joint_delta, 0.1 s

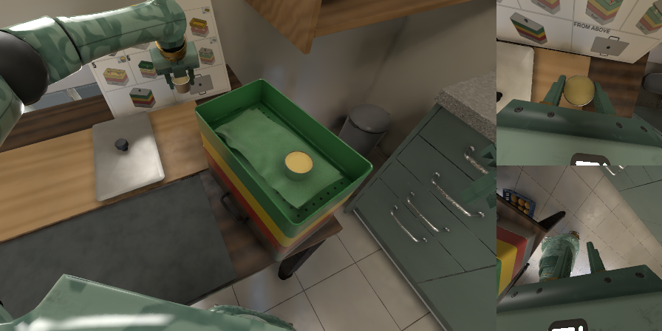R joints 110 73 -96 125 132 -112 90, 397 -320 985, -1 0 -100, -1 -100 0, 28. L joints 96 33 -94 59 98 -87 87, 687 332 908, 28 19 -94, 54 -84 -1, 50. Torso joints 283. Base. Head 12 55. Camera 159 15 1307, 56 12 -82, 21 -98 0

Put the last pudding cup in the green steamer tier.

L537526497596532435583492 B500500500 E501500
